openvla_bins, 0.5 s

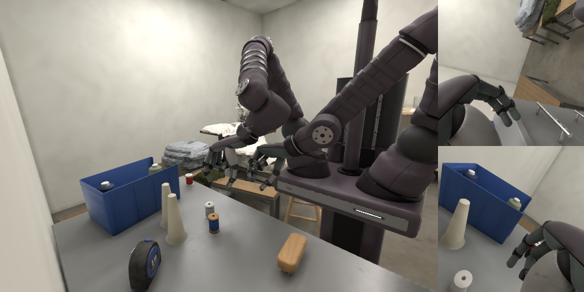R 0 103 605, -15 97 20, -83 -23 50, 29, tips 15 10 139, 15 73 141, 7 35 80, -9 32 69, -22 32 62. L 123 114 659, -51 85 14, 42 38 -82, 41, tips 15 -14 139, 24 -70 141, 6 -70 141, -9 -32 70, -22 -32 62. Camera 346, -5 -96 -26

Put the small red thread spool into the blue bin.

76 104 200 112 116 142 66 128 128 128 128 128 128 128 128 128 128 128 128 128 128 128 128 128 128 128 128 128 92 128 128 128 128 128 128 128 128 128 128 128 128 128 128 128
